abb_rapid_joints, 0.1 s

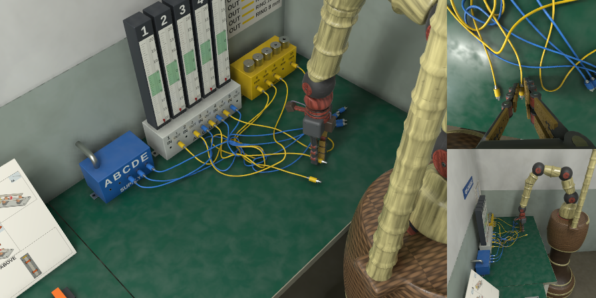R joints -6 24 50 94 -7 14 153, 472 42 34, -3 -3 -100, 65 -76 1, 12. Torso joints 330. Base. Camera -396 584 1186, 64 -20 -74, -36 -93 -6
MoveAbsJ [-6.4,24.0,49.8,93.7,-6.7,14.2,152.6], vmax, fine, tool0;
g_MoveTo 12.1;
Set_torso [329.8];
Set_base [0.0,0.0,0.0];

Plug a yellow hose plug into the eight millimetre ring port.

MoveAbsJ [-5.9,20.9,47.4,95.4,-6.1,18.0,146.6], vmax, fine, tool0;
g_MoveTo 0.3;
Set_base [0.1,-0.1,0.0];
